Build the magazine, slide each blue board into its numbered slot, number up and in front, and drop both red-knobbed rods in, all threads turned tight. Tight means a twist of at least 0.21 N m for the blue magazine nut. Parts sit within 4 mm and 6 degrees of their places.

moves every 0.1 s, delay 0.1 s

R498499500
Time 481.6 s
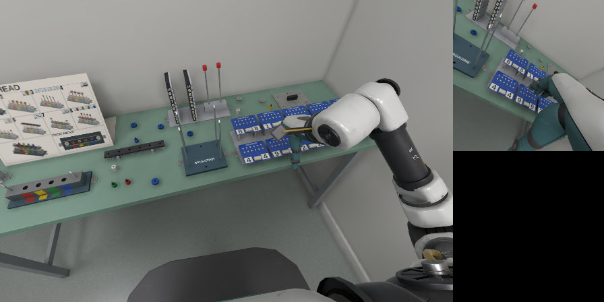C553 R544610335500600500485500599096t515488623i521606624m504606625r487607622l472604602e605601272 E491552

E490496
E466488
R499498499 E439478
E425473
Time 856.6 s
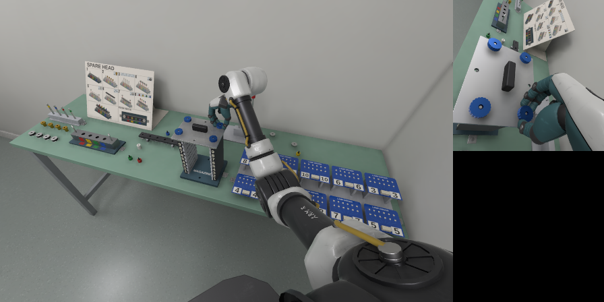C546 R497619398499600499426500567019t514530624i525564625m505564625r490540563l479539557e533608315 E472545

R499498499500532500500r500500497l500500498
R499498499501533499500i496483494r500500497l500500498
R499498499500533499500t511535484l500500498
R500497499500532499500t514535484r500501497l500501498
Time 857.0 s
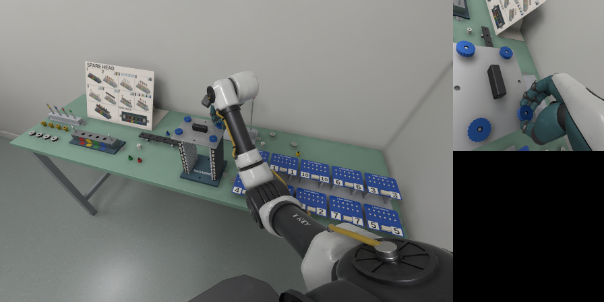C546 R497619398499600500460500592017t507531623i525563625m506564625r490540560l479540554e525611310 E472545

R499497499500527500500
R498497498500521500500t516534485i496482493m499485494l500501498
R496497497500511500500t516533485i496480492m500490496r500501499
hold
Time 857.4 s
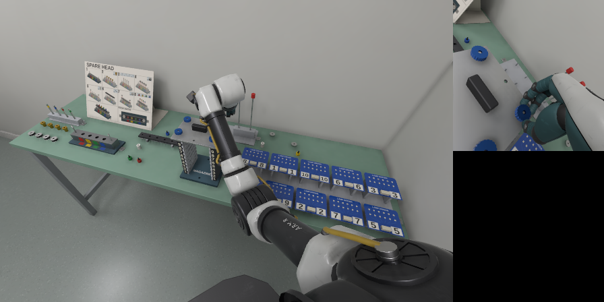C546 R498619398499600500493500600012t508534623i526564625m505558622r490541557l478541552e518611308 E472545

Rt517532484i495478491r499501499l500501499
R495497498500500500500
Rt518532484i494478491r499501499
hold
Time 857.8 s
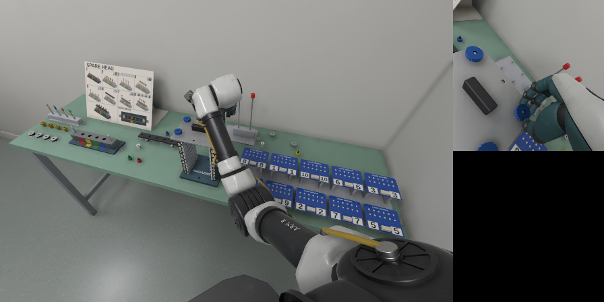C546 R498619398500600500496500600012t508534622i527564625m506558623r490542556l478542551e518611308 E472545

R494497498500498500500t510517494i496488496m500496498
R494497498500496500500t498501499i501499500m500500501r500499500
R494497499500495501500t497499499i502501500m500502500
R494498499499494501500t498497500i502503500m500504500
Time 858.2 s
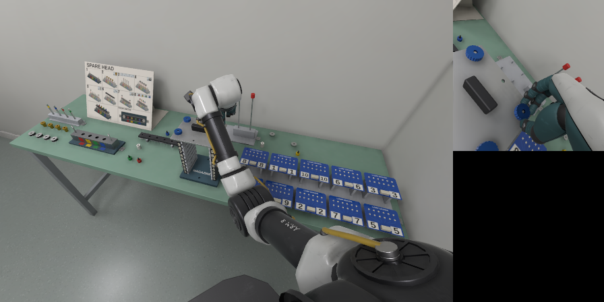C546 R498619398501600501493499600016t509532623i525566626m506559624r490542556l478542551e518611308 E472545

R495498498499489500500t502492500i501508499m500509500r500500502l500499502
R497498497500481500500t506492501i499505500m501511501r500499504l501498503
R499498498500469500500t508493501i498502500m501510501r500499507l501498506
R502499499500458500500t505497501i498499500m500505501l500499503
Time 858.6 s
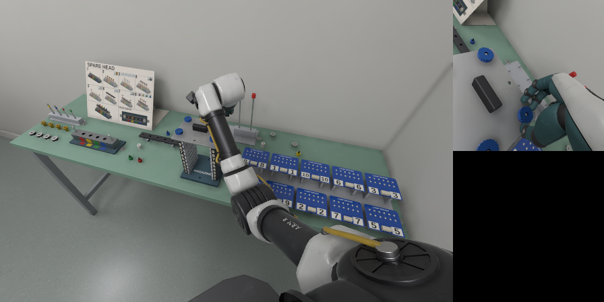C546 R497619398500600500475500597033t511524623i526572625m506570624r490540559l478540553e524611310 E472545

R502498499500456501500t502500501m500500501r500500504l500500502
R501498499500462501500i499499500l500500502
R499497498500473501500m500498500r500500502
Rr500500502
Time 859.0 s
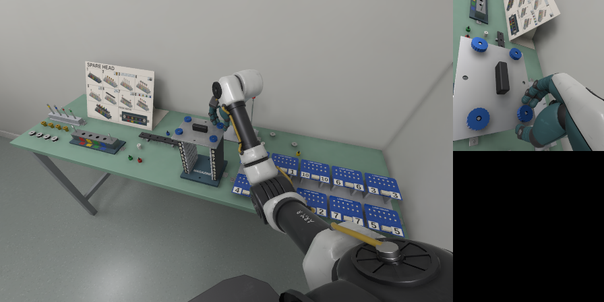C546 R497619398500600500428500570034t515522625i524571625m506572625r490540564l478540557e533607316 E472545

R499498498500496500500l501500502
hold
R500498499
Rt500506500i500495500m500495500
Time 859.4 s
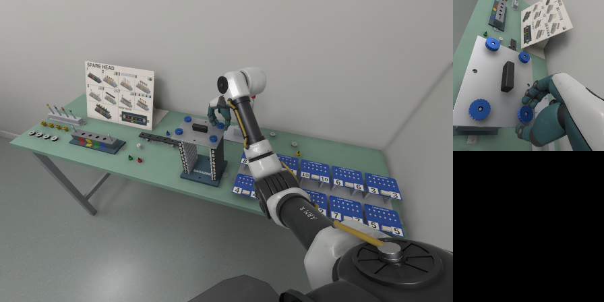C546 R497619398500600500424500564033t515522625i524571625m506571625r490540566l479540559e534607316 E472545

hold
Rt500506500i500495500
R499499498500501500500t500505500i500495500m500495500
Rt500500499i500499500m500495500
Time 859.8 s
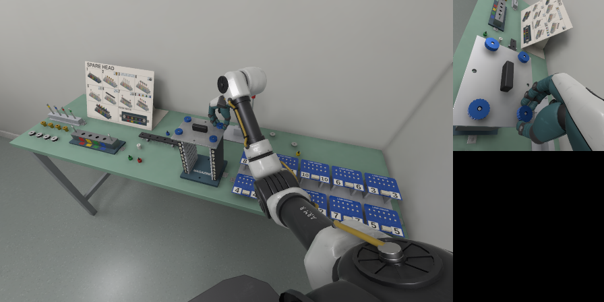C546 R497618398500600500424500565023t515528625i524566626m506566625r490540566l479540559e533607316 E472545

R499499498500501500500t500502499i500499500m499500500
R500499498500501500500t502516496i499493498m500495498r500500499l500500499
Rt503529490i498486496m499489495r500500497l500500497
R500498498500502500500m500488495
